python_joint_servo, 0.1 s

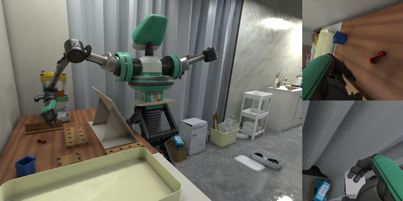R joints 65 137 -61 128 -85 47 -153, 303 -524 296, 1 0 -100, 91 -41 1, 36, tips 15 21 124, 24 73 126, 6 73 126, -10 40 66, -21 39 60. L joints 49 120 -92 102 -92 85 -57, 30 618 89, -22 -35 -91, 85 -52 0, 12, tips 15 -28 125, 16 -66 126, 6 -44 74, -10 -40 66, -22 -39 59. Torso joints 273. Base. Camera -1011 601 479, 83 -50 -25, -51 -86 4
right.servo_j([1.134, 2.384, -1.065, 2.232, -1.481, 0.825, -2.673])
right.gripper.move(0.036)
right.move_thumb(0.015, 0.021, 0.124)
right.move_index(0.024, 0.073, 0.126)
right.move_middle(0.006, 0.073, 0.126)
right.move_ring(-0.010, 0.040, 0.066)
right.move_little(-0.021, 0.039, 0.060)
left.servo_j([0.859, 2.090, -1.609, 1.772, -1.598, 1.476, -0.995])
left.gripper.move(0.012)
left.move_thumb(0.015, -0.028, 0.125)
left.move_index(0.016, -0.066, 0.126)
left.move_middle(0.006, -0.044, 0.074)
left.move_ring(-0.010, -0.040, 0.066)
left.move_little(-0.022, -0.039, 0.059)
torso.move(0.273)
base.move(0.000, 0.000, 0.000)

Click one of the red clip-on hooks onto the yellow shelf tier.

right.move_thumb(0.015, 0.022, 0.124)
right.move_ring(-0.010, 0.040, 0.065)
left.servo_j([0.827, 2.094, -1.654, 1.786, -1.730, 1.335, -1.072])
left.move_thumb(0.015, -0.028, 0.124)
left.move_index(0.015, -0.066, 0.126)
left.move_little(-0.021, -0.039, 0.059)
